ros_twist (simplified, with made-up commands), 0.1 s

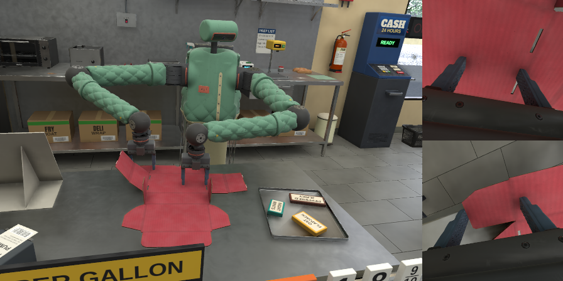R 730 -280 814, -1 4 -100, -11 99 4, 83. L 831 -45 815, 1 0 -100, -11 99 0, 82. Base. Camera 1923 2 1445, -93 1 -38, -2 100 6

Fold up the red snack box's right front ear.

right_twist: {linear: {x: -0.001, y: 0.005, z: 0.021}, angular: {x: 0.00, y: 0.00, z: 0.00}}
right_gripper: {position: 0.082}
left_twist: {linear: {x: 0.000, y: 0.000, z: 0.000}, angular: {x: 0.00, y: 0.00, z: 0.00}}
left_gripper: {position: 0.082}
cmd_vel: {linear: {x: 0.000, y: 0.000}, angular: {z: 0.00}}
